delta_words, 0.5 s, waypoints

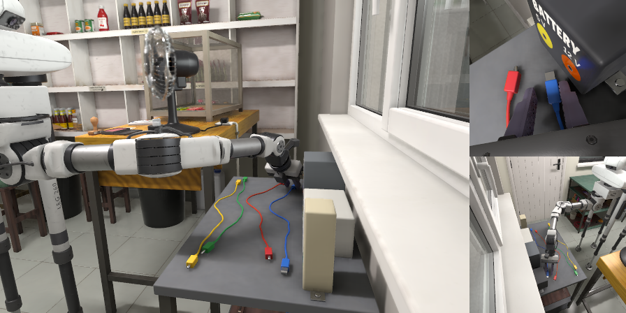R 190 339 985, 40 74 54, 81 -1 -58, 29. Base. Camera 1095, -1 23 97, 100 3 0

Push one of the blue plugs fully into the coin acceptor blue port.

R left 1 down 2 away 2 tipaway 0 close 29 B500501500
